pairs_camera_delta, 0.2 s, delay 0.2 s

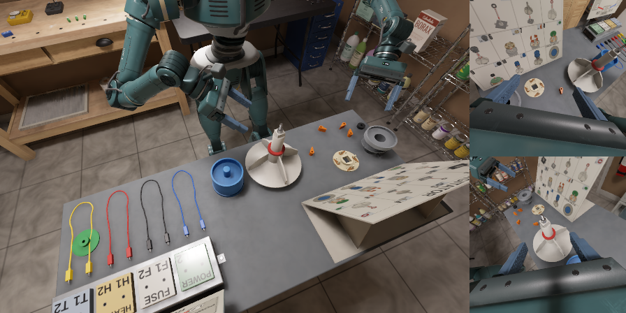R 26 -111 566, 80 42 44, -14 84 -53, 84. L 407 -166 639, -29 95 16, -93 -32 21, 106. Base. Camera 676, -3 -55 -83

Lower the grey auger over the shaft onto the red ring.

R: position x=-45 y=-32 z=-63 rotation rx=-0.8 ry=-1.1 rz=-8.1 grip=+4 | L: position x=+80 y=+32 z=+49 rotation rx=+2.8 ry=-7.1 rz=-12.9 grip=+3
